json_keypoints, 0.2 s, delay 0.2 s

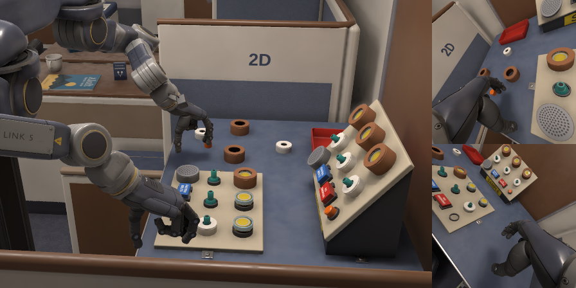R 341 -250 132, 0 0 -100, 94 34 0, 68, tips 15 5 124, 24 88 126, 6 88 126, -10 40 66, -22 39 59. L 339 248 64, -1 -1 -100, -76 -65 1, 76, tips 15 -1 124, 23 -92 125, 6 -92 125, -10 -41 64, -22 -39 58. Base. Camera 490 -989 699, -6 89 -46, 100 7 0
{"right": {"points": [341.1, -250.6, 251.6, 299.5, -265.3, 131.7, 382.0, -235.2, 131.6], "thumb": [15.1, 5.3, 124.4], "index": [23.5, 88.1, 125.5], "middle": [6.2, 88.1, 125.6], "ring": [-9.9, 39.9, 66.1], "little": [-21.5, 38.9, 59.5]}, "left": {"points": [339.7, 249.1, 184.3, 302.4, 217.1, 64.8, 375.3, 279.1, 63.8], "thumb": [15.3, -1.3, 124.3], "index": [23.5, -91.8, 125.5], "middle": [6.0, -92.2, 125.1], "ring": [-10.1, -40.9, 64.1], "little": [-21.7, -39.1, 58.5]}, "base": [0.0, 0.0, 0.000]}

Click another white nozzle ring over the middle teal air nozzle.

{"right": {"points": [341.2, -250.9, 251.5, 299.6, -265.5, 131.5, 382.2, -235.3, 131.5], "thumb": [15.1, 5.4, 124.5], "index": [23.5, 88.3, 125.5], "middle": [6.1, 89.0, 125.6], "ring": [-9.9, 40.0, 65.7], "little": [-21.3, 38.9, 59.6]}, "left": {"points": [342.7, 312.7, 184.7, 317.6, 272.1, 64.8, 367.6, 352.9, 64.7], "thumb": [15.3, -1.8, 124.4], "index": [23.4, -91.6, 125.5], "middle": [5.9, -92.2, 125.0], "ring": [-10.1, -39.8, 66.2], "little": [-20.9, -38.7, 59.8]}, "base": [-0.1, 0.0, 0.000]}
